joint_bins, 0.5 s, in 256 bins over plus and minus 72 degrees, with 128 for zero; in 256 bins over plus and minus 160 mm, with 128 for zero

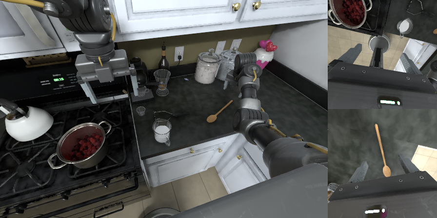R joints 46 25 20 63 -15 -107 48, 611 -594 1089, 7 -15 -99, -91 -42 0, 87. L joints 147 -1 -130 103 -37 47 -163, 456 31 1349, 0 0 -100, 0 -100 0, 110. Torso joints 925. Camera 126 -22 1619, 64 -19 -74, -28 -96 0

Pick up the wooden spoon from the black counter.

126 130 121 103 132 154 129 99 128 128 128 128 128 128 128 255 128
